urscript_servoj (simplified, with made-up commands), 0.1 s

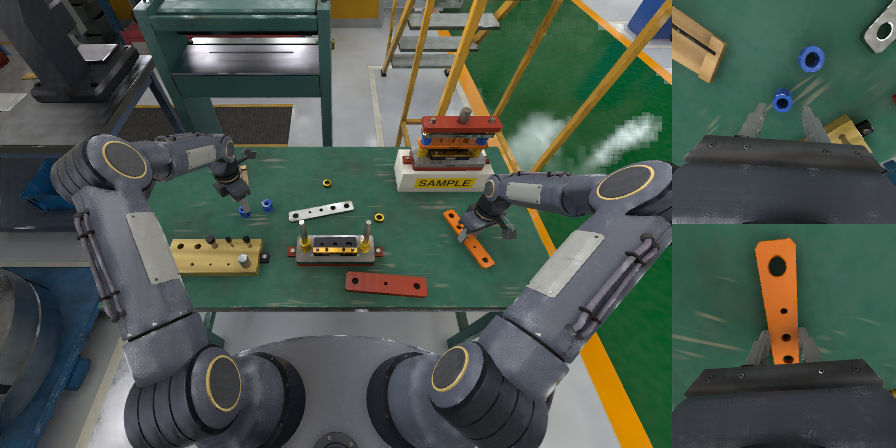R joints 35 51 13 83 -40 45 -20, 498 -409 19, 0 0 -100, -37 93 0, 40. L joints 16 57 10 68 -34 56 -36, 592 299 64, 0 0 -100, -71 -71 0, 52. Torso joints 583. Base. Head 0 56. Camera 46 -1 764, 56 0 -83, 0 -100 0
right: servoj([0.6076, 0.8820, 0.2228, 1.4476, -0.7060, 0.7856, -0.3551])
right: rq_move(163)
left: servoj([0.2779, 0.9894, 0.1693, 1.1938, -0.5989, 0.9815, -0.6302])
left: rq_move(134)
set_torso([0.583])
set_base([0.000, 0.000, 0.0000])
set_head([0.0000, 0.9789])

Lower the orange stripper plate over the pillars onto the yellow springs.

right: servoj([0.5667, 0.7975, 0.2208, 1.5016, -0.6745, 0.8179, -0.2765])
right: rq_move(186)
left: servoj([0.2786, 0.9883, 0.1694, 1.1962, -0.5990, 0.9799, -0.6301])
set_base([0.000, 0.000, -0.0002])
